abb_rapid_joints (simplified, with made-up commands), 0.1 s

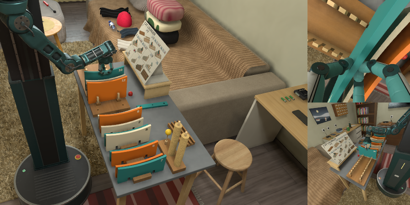R joints -108 27 74 40 -86 111, -142 427 977, -4 0 -100, 100 0 -4, 5, tips 0 -19 153, 6 4 148, -5 3 151. Torso joints 838. Base. Camera 1243 49 2014, -66 36 -66, 39 91 11
MoveAbsJ [-108.2,26.8,74.3,39.7,-86.3,110.6], v10, fine, tool0;
g_MoveTo 5.1;
Set_thumb [0.0,-19.3,153.0];
Set_index [6.2,3.6,147.8];
Set_middle [-5.4,3.1,151.4];
Set_torso [838.2];
Set_base [0.0,0.0,0.0];

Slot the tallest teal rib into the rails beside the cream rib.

MoveAbsJ [-108.1,26.6,71.7,39.9,-84.2,108.8], v150, fine, tool0;
g_MoveTo 7.7;
Set_thumb [0.0,4.8,140.0];
Set_index [-9.7,-5.4,135.9];
Set_middle [17.5,-10.8,132.4];
